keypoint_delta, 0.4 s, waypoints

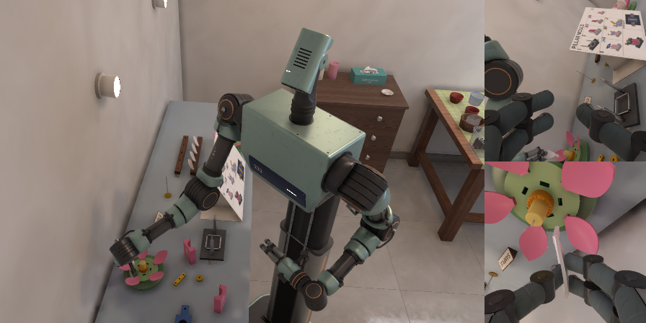R -363 1246 932, -18 82 54, -83 17 -54, 0, tips 0 -6 145, 12 6 146, -12 6 146. L 140 1095 874, -56 8 82, 43 88 21, 20, tips 0 19 145, 12 -18 147, -12 -18 146. Base. Camera 2192, 3 64 77, 100 -5 0

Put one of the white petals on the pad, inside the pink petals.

R501525501499501499499501499t500520488i500483491m500483492 L500500501502504500498496499t500499500i500500500m500500500 B500500500
